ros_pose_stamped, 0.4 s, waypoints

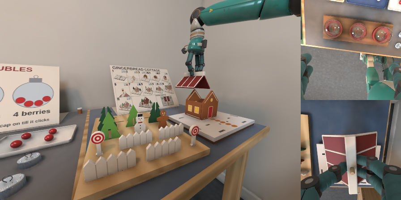R 460 -503 211, 1 2 -100, -3 -100 -2, 10, tips 0 -12 145, 12 15 146, -12 15 146. L 355 323 296, 0 0 -100, 0 -100 0, 126, tips 0 75 145, 12 -74 147, -12 -74 147. Base. Head -34 10. Camera 168 -52 167, 81 -55 -18, -56 -83 0
right_pose: {position: {x: 0.4600, y: -0.5031, z: 0.2112}, orientation: {x: -1.000, y: 0.016, z: -0.004, w: 0.009}}
right_gripper: {position: 0.0096}
right_thumb: {thumb_x: 0.0000, thumb_y: -0.0120, thumb_z: 0.1447}
right_index: {index_x: 0.0115, index_y: 0.0146, index_z: 0.1464}
right_middle: {middle_x: -0.0115, middle_y: 0.0147, middle_z: 0.1462}
left_pose: {position: {x: 0.3551, y: 0.3229, z: 0.2963}, orientation: {x: 1.000, y: 0.000, z: 0.000, w: 0.000}}
left_gripper: {position: 0.1261}
left_thumb: {thumb_x: 0.0000, thumb_y: 0.0751, thumb_z: 0.1454}
left_index: {index_x: 0.0115, index_y: -0.0741, index_z: 0.1465}
left_middle: {middle_x: -0.0115, middle_y: -0.0741, middle_z: 0.1465}
base: {forward: 0.0000, left: 0.0000, turn_left: 0.000}
head: {pan: -0.598, tilt: 0.177}

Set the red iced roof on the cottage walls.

right_pose: {position: {x: 0.4023, y: -0.4837, z: 0.1923}, orientation: {x: -0.999, y: 0.051, z: -0.001, w: 0.010}}
right_gripper: {position: 0.0000}
right_thumb: {thumb_x: 0.0000, thumb_y: 0.0149, thumb_z: 0.1289}
right_index: {index_x: 0.0115, index_y: -0.0078, index_z: 0.1366}
right_middle: {middle_x: -0.0115, middle_y: -0.0067, middle_z: 0.1367}
left_pose: {position: {x: 0.3551, y: 0.3230, z: 0.2963}, orientation: {x: 1.000, y: 0.000, z: 0.000, w: 0.000}}
base: {forward: -0.0004, left: 0.0000, turn_left: 0.000}
head: {pan: -0.600, tilt: 0.179}
